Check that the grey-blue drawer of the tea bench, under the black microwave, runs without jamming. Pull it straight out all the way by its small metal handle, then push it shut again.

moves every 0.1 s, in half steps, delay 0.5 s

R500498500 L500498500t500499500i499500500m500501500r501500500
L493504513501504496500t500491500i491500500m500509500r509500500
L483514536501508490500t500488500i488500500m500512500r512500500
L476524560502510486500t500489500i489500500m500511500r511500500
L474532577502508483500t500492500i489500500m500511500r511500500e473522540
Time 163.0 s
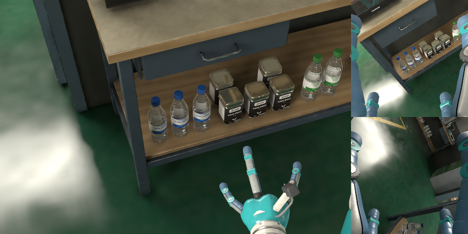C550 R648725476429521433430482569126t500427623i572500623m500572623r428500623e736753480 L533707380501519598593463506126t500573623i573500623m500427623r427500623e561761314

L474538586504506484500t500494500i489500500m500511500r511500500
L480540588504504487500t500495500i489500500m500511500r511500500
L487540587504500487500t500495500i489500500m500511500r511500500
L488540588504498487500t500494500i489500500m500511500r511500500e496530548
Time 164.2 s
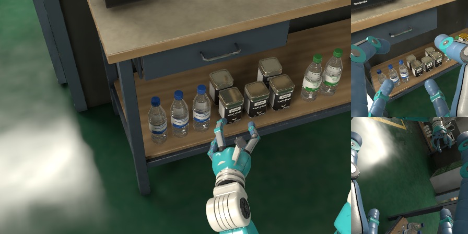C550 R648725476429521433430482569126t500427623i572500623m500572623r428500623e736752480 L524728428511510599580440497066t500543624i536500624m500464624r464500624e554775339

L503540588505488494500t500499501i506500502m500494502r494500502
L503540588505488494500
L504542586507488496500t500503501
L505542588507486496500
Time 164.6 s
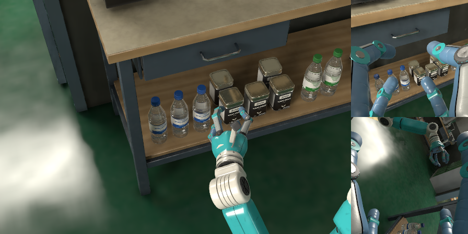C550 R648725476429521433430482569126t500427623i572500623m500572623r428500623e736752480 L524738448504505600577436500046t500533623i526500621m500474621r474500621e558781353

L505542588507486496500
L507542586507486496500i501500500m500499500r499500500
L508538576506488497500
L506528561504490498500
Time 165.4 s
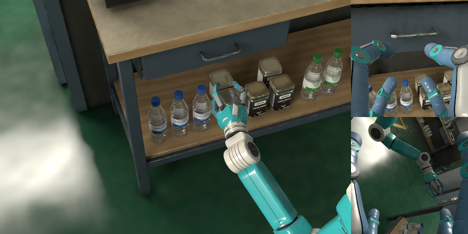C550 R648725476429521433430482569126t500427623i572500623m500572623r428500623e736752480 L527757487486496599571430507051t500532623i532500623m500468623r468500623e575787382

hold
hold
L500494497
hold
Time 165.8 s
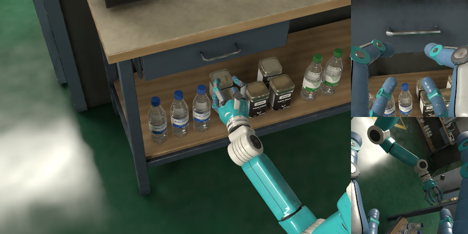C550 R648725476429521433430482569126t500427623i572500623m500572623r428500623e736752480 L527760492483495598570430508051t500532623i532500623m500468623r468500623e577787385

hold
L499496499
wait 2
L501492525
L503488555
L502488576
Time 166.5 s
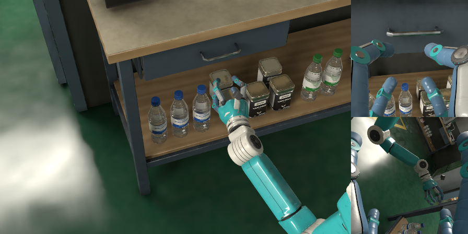C550 R648725476429521433430482569126t500427623i572500623m500572623r428500623e736752480 L527759492483495598570429508051t500532623i532500623m500468623r468500623e577787385

L498488584
L494486588
L491488585500498500500t500495500i495500500m500505500r505500500
L490492563t500487500i487500500m500513500r513500500
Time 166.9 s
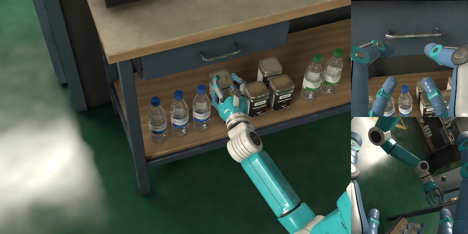C550 R648725476429521433430482569126t500427623i572500623m500572623r428500623e736752480 L527758498484495599570429508051t500532623i532500623m500468623r468500623e576785390

L494494538t500487500
L496496516t500487500i487500500m500513500r513500500
Lt500487499i487500499m500513499r513500499
Lt500495498i493500497m500507497r507500497
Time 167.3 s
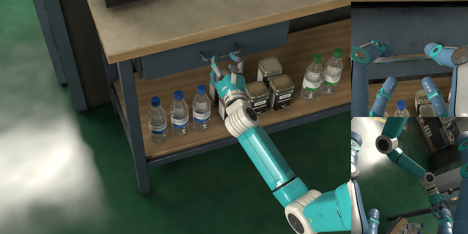C550 R648725476429521433430482569126t500427623i572500623m500572623r428500623e736752480 L526756519483495598570430508046t500530624i530500623m500470623r470500623e572779406

Lt500485491i477500487m500523487r523500487
Lt500498500i496500500m500504500r504500500
Lt500490495i486500492m500514492r514500492
Lt500495498i493500496m500507496r507500496
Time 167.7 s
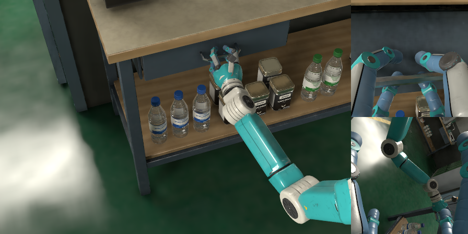C550 R648725476429521433430482569126t500427623i572500623m500572623r428500623e736752480 L525756523483495598570430508017t500514624i516500624m500484624r484500624e571776410

Lt500503502i504500502m500497502r496500502
L503498500t500501501i501500501m500500501r499500501
Lt500501502i502500503m500498503r498500503
Lt500495498i494500497m500506497r506500497
Lt500483490i478500485m500522485r522500485
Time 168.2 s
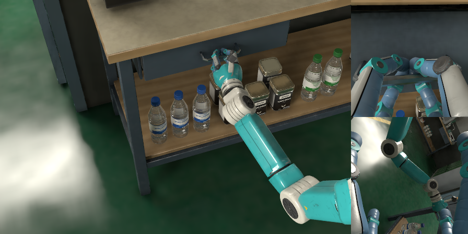C550 R648725476429521433430482569126t500427623i572500623m500572623r428500623e736752480 L525756523483495598570429508001t500507621i506500620m500493620r494500620e571776410

Lt500500501i501500501m500500501r499500501
hold
L503498489t500502501i499500502m500502502r501500502
L509496473i496500501m500505500r504500501
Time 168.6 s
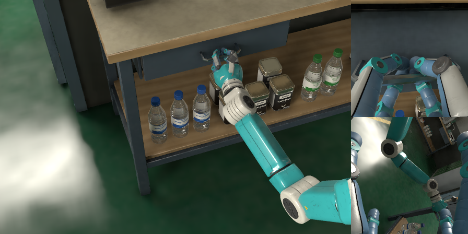C550 R648725476429521433430482569126t500427623i572500623m500572623r428500623e736752480 L526756523483495598570429508002t500508622i507500621m500492622r493500621e571776410

L517496453i495500500m500506499r505500500
L525498433501502499500t500491495i490500494m500511493r510500494
L532498417503502500500t500478486i472500478m500529477r528500477
L534498411503502500500t500469475i462500459m500539458r539500458
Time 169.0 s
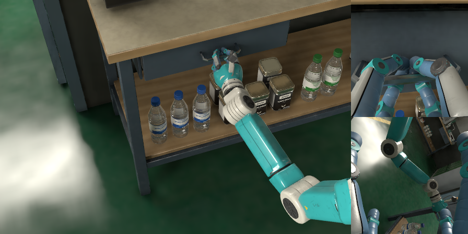C550 R648725476429521433430482569126t500427623i572500623m500572623r428500623e736752480 L526756522483495598570429508005t500509624i509500623m500491624r491500623e571777409

L533498410503504500500t500468472i462500455m500540454r540500454
L533500407i463500457
R500496497 L533500407501502501500t500471473i464500458
L534500408504502501500t500499499i498500499m500504498r505500498
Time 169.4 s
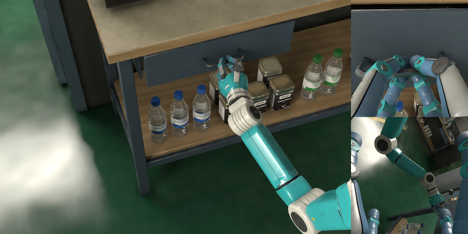C550 R648725476429521433430482569126t500427623i572500623m500572623r428500623e736752480 L530756509483494598570429508000t500508623i505500622m500495623r494500623e578783400

L534500408t500486490i480500485m500522483r523500483
L534500408503504500500t500475479i467500466m500535464r536500464
L536500410t500470472i462500456m500540453r540500453
L536500410503504500500t500471473i463500457m500539454r539500454
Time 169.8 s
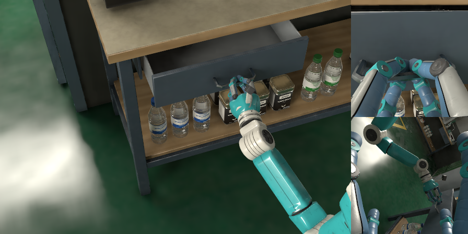C550 R648725476429521433430482569126t500427623i572500623m500572623r428500623e736752480 L536755489484493598571430506000t500506622i503500621m500496622r495500622e585788384

L534502408503504500500t500471474i463500458m500539455r539500455
L534502408e534478400
L536502410503504500500e538470401
L534502411t500472475
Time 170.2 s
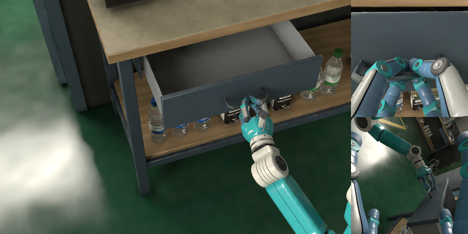C550 R647725476429521433430482569126t500427623i572500623m500572623r428500623e736752480 L543755470485490598571430504000t500506621i504500621m500496622r495500622e592789365

L532502420
L526502434
L520502453
L515502467
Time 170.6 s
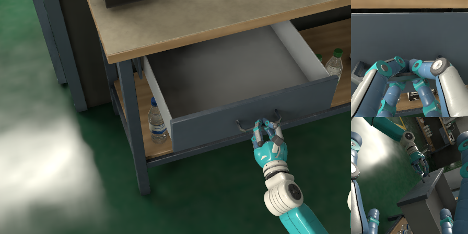C550 R648725476429521433430482569126t500427623i572500623m500572623r428500623e736753480 L550755448487488598571430501000t500506621i504500621m500495622r495500622e599785344

L511502480
hold
hold
L502502504
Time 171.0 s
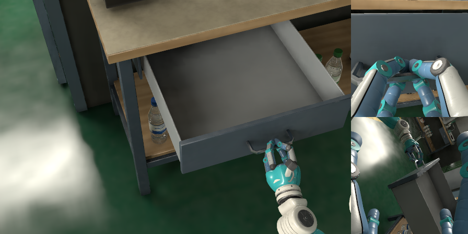C550 R648725476429521433430482569126t500427623i572500623m500572623r428500623e736752480 L554755436487488598571430500000t500506621i504500621m500495622r495500622e606777329

L495502523500502500500
L487502540
L482500554m500539455
L478498567e467538573
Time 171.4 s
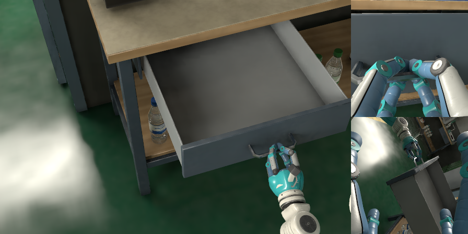C550 R647725476429521433430482569126t500427623i572500623m500572623r428500623e736752480 L554755434487487598571430500000t500506621i504500621m500495622r495500622e607776327

L473496584497498500500
L467496596
L465496601497498500500
L462496604497496500500
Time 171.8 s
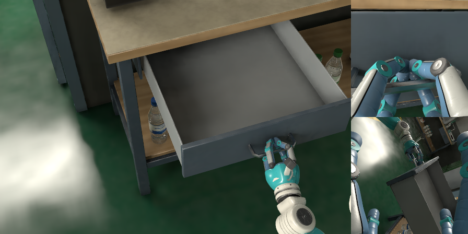C550 R648724476429521433430482569126t500427623i572500623m500572623r428500623e736753480 L552756442488487598571430500000t500506621i504500621m500495622r495500622e601781334

L463498606t500474477i465500461m500537459r537500459
L463498603497498500500t500479483i470500471m500532469r532500469
L463498603497498500500t500485489i477500481m500525479r525500479
L465498601497496500500t500491493i485500488m500517487r517500487
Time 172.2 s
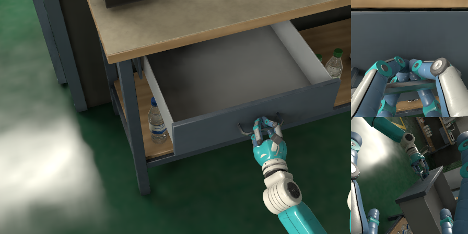C550 R648724476429521433430482569126t500427623i572500623m500572623r428500623e736753480 L545756465487490599571430502000t500506621i504500621m500495622r495500622e593788356

L465496601496496499500t500498498i494500496m500508495r508500495
L463496603t500501499i500500499m500502498r501500498
L463498600497498500500t500501500m500502499
L466498592497496500500i499500499
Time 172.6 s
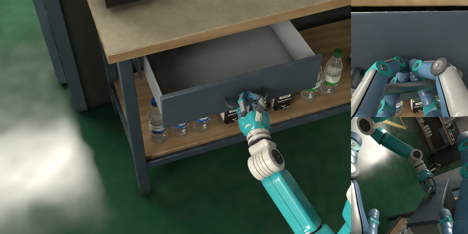C550 R648724476429521433430482569126t500427623i572500623m500572623r428500623e736753480 L538756485486491599571430504000t500506621i505500621m500495622r495500622e585789379

R501498499 L470498582m500502499
L476498566
L480496550t500487492i482500487m500518487r520500486
L487496534t500476481i468500469m500531469r533500468
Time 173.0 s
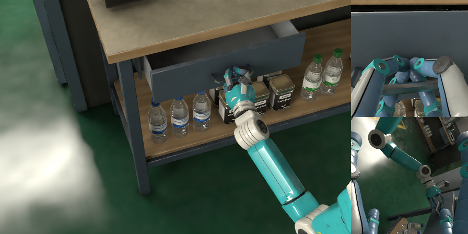C550 R648725476429521433430482569126t500427623i572500623m500572623r428500623e736753480 L531756508484493599571429507002t500509621i507500621m500493622r492500622e577783398

L492496523t500474477i466500463m500534462r535500462
L497496511499500499500t500481485i473500475m500528474r528500474
L499496504t500488491i481500485m500521484r521500483
Lt500494495i489500492m500512491r513500491
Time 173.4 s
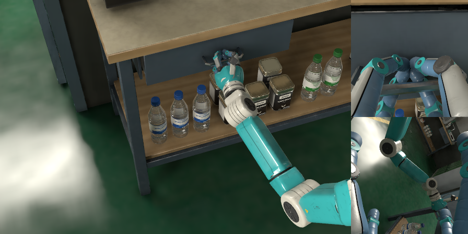C550 R648725476429521433430482569126t500427623i572500623m500572623r428500623e736753480 L525756524483494598570429508000t500507620i506500620m500494621r494500621e570776410

Lt500500499i498500498m500503498r504500497
Lt500503501i502500501m500499501r499500500
Lm500499501r499500501
Li501500501r499500501
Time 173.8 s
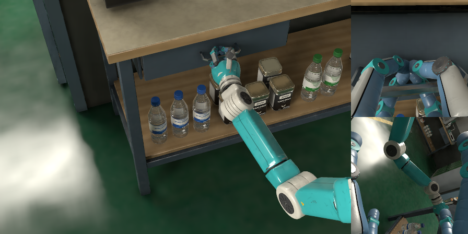C550 R648725476429521433430482569126t500427623i572500623m500572623r428500623e736753480 L524756526483495598570429508000t500506620i505500619m500495620r494500620e568775412

L504498496t500509502i510500503m500489504r490500503
L507498487t500527504i529500506m500469506r471500505
L507498484t500537502i540500503m500458503r459500502
L504498487t500530500i534500500m500462500r466500500
L503498491i520500498m500471497r480500498
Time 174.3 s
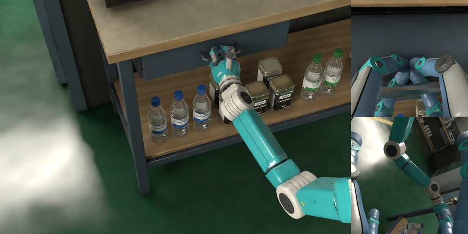C550 R648725476429521433430482569126t500427623i572500623m500572623r428500623e736753480 L524756526483495598570429508003t500510620i507500620m500494620r493500620e568775412

L504496493t500505499m500483497r492500499
L504496487i502500499m500497499r498500499
L505498477m500504501
L507500457t500499500i499500500m500506501r501500500
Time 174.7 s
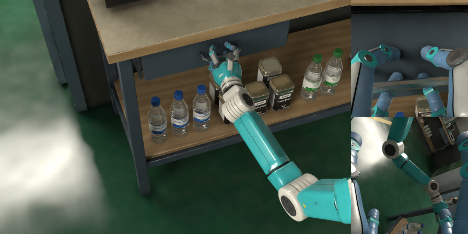C550 R648725476429521433430482569126t500427623i572500623m500572623r428500623e736753480 L525756524483495598570429509073t500544624i542500625m500458625r457500625e570776410

L512498437
L519500416i499500500m500503500r501500500
L521502402
L518502399r501500500
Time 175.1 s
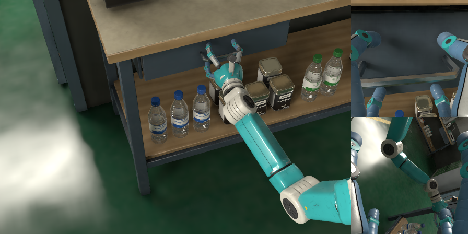C550 R648725476429521433430482569126t500427623i572500623m500572623r428500623e736753480 L526756521483495598570429509090t500549623i550500623m500446623r450500623e571778408

L517500406501502501500t500499500i499500500m500502500r501500500
L515500426
L511500447m500501500
L506498473
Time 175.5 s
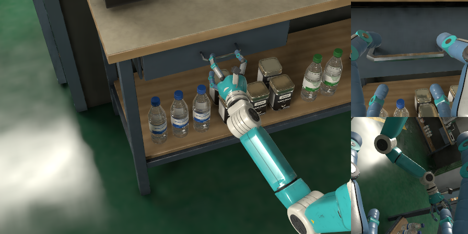C550 R648725476429521433430482569126t500427623i572500623m500572623r428500623e736753480 L529757503483495598570429509085t500549623i549500623m500450623r451500623e578784395

L503496491
hold
hold
hold
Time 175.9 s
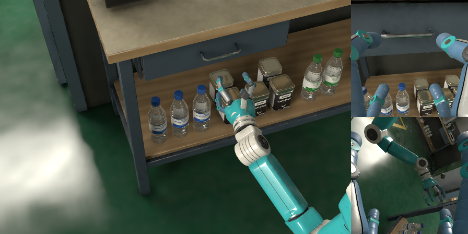C550 R648725476429521433430482569126t500427623i572500623m500572623r428500623e736753480 L532758487483495598570429508083t500548623i549500623m500452623r452500623e582788381

hold
hold
hold
hold
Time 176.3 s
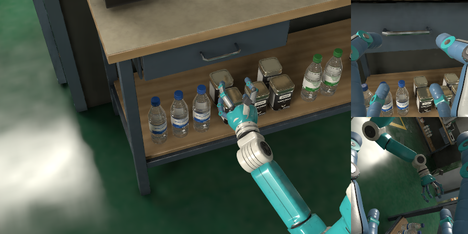C550 R648725476429521433430482569126t500427623i572500623m500572623r428500623e736753480 L532758486483495598570429508083t500548623i549500623m500452623r452500623e582788380

hold
hold
hold
hold
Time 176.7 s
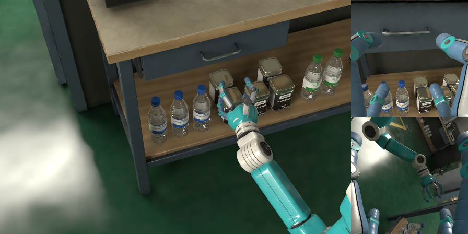C550 R648725476429521433430482569126t500427623i572500623m500572623r428500623e736753480 L532758486483495598570429508083t500548623i549500623m500452623r452500623e582788381

hold
hold
hold
hold
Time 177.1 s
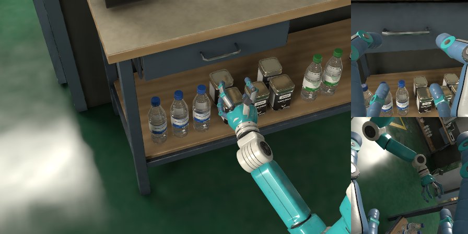C550 R648725476429521433430482569126t500427623i572500623m500572623r428500623e736753480 L532758486483495598570429508083t500548623i549500623m500452623r452500623e582788381

done
